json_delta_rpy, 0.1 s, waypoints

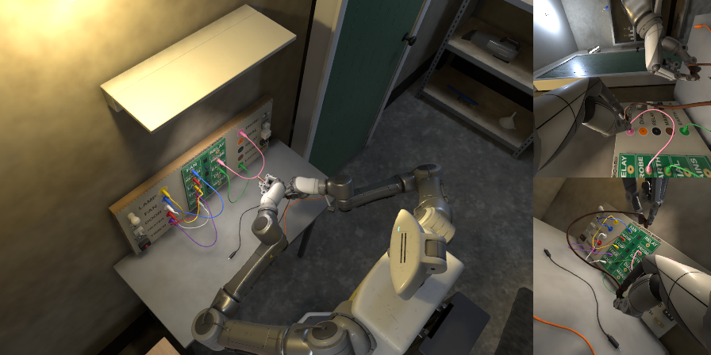R 568 -178 123, 46 24 -85, 69 51 52, 0, tips 17 39 134, 20 60 136, 7 48 68, -11 47 60. L 609 -78 289, 87 -25 -43, 11 94 -33, 0, tips 17 -39 136, 17 -62 136, 7 -49 67, -11 -47 60. Base. Camera 113 529 1492, 35 -43 -83, -72 -69 6

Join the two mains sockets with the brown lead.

{"right": {"position": {"x": 8.5, "y": -6.1, "z": 17.1}, "rotation": {"roll": -6.2, "pitch": -10.6, "yaw": 5.8}, "thumb": {"thumb_x": 3.0, "thumb_y": 18.0, "thumb_z": -6.1}, "index": {"index_x": 0.7, "index_y": -19.9, "index_z": -8.9}, "middle": {"middle_x": 0.0, "middle_y": 0.1, "middle_z": 0.0}, "ring": {"ring_x": 0.0, "ring_y": 0.1, "ring_z": 0.0}}, "left": {"position": {"x": -2.3, "y": 10.6, "z": -23.3}, "rotation": {"roll": 0.6, "pitch": -0.1, "yaw": -0.3}, "thumb": {"thumb_x": 2.0, "thumb_y": -13.2, "thumb_z": -4.0}, "index": {"index_x": 1.8, "index_y": 11.8, "index_z": -4.1}, "middle": {"middle_x": 0.0, "middle_y": 0.0, "middle_z": -0.1}, "ring": {"ring_x": 0.0, "ring_y": -0.1, "ring_z": 0.0}}, "base": {"forward": 0.4, "left": 0.0, "turn_left": -0.1}}
